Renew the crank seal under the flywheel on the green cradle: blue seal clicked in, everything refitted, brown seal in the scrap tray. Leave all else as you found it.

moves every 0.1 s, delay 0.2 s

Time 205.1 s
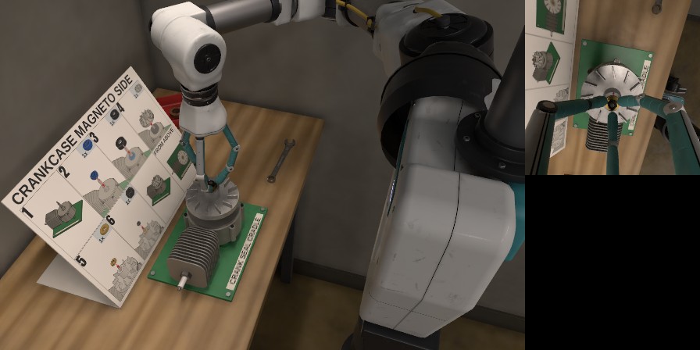C546 R473663403501600500595499468018t500485700i513508700m487508699e536594464

R501499499500427500500
R500499499500427500500e503495501
R500499498500427500500
R500499498500426500500
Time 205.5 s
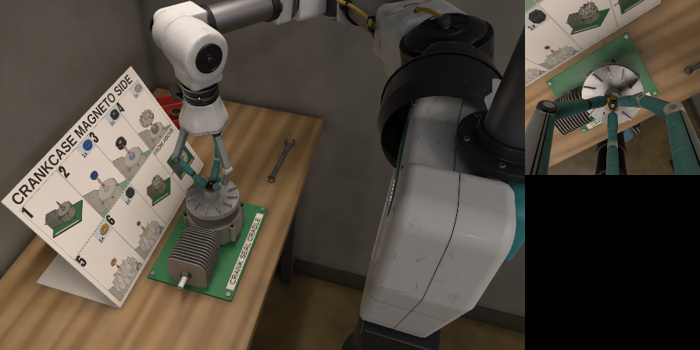C546 R473663404500600500590500543018t500485700i513508700m487508699e536593464

R501498498500426501500
R501499499500427500500
R501499499500427500500e504495501
R501499499500427500500
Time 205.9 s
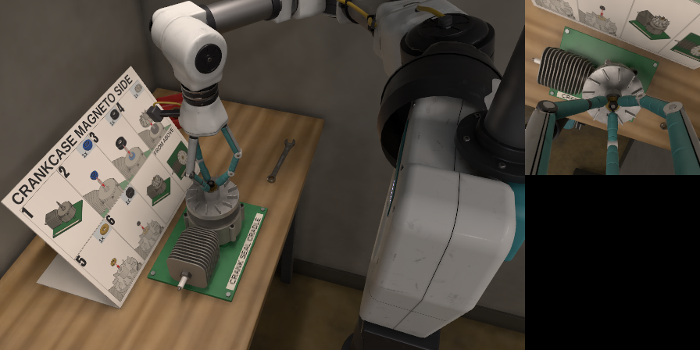C546 R473663403500600500525500597018t500485700i513508700m487508699e536592465

R500499499500427500500
R501499499500427500500
R501499498500427500500
R500499498500426500500t500506500i495497500m504497500
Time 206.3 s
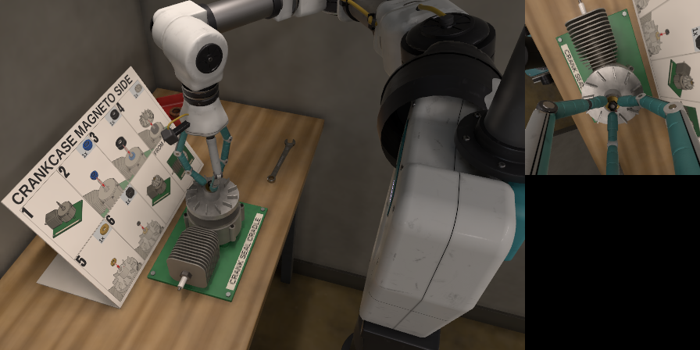C546 R473663404500600500442500582018t500485700i513508700m487508699e536591465

R500499498500426500500e504495502
R500499499500440500500t500506500i495497500m504498500
R500499499500463500500t500504499i497498499m503499499
Rt500508496i492494496m509496496
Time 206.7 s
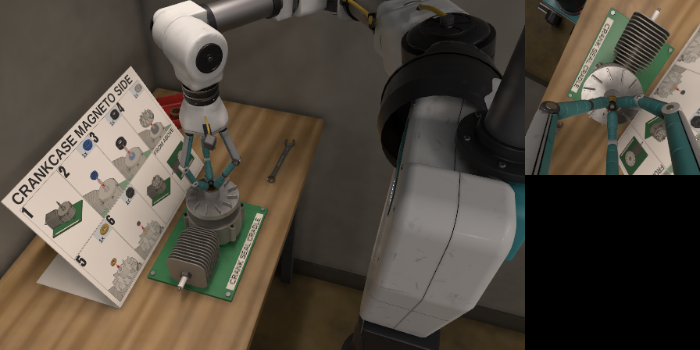C546 R473663403500600500400500509012t500488701i510506700m488506700e536590465

Rt500513494i486491493m514493494
R500499499500512500500t500514494i485490492m515492493
R501499499500536500500t500511496i488491494m512494495
R501501499500557500500t500505499i493495497m507496498
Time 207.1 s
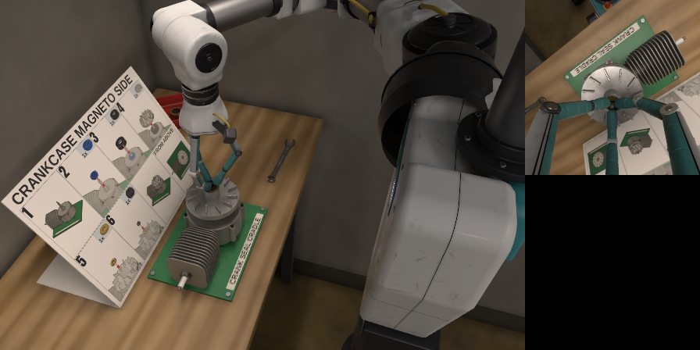C546 R473663403500600499401500487003t500492698i506504698m492504698e536590465

R501501498500569500500t500506498i492495496m508496497
R501501498500573500500t500507498i490494496m509495497e503501500
R501501498500574500500t500508497i489493495m511494495
R501501498500574500500
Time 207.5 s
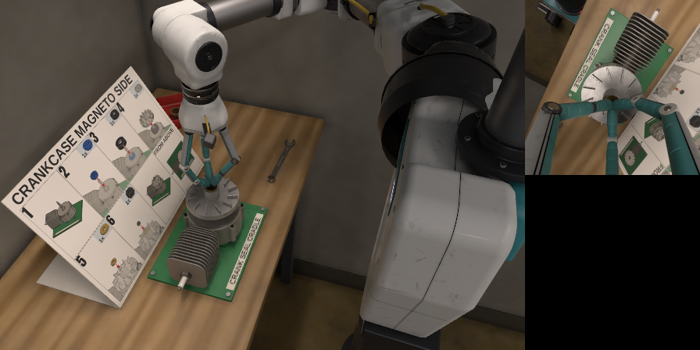C546 R473663404500600500413500549001t500494698i505504698m493504698e536591465

R501501498500574500500
R501501498500574500500
R501501498500574500500
R501501498500575500500e503502500
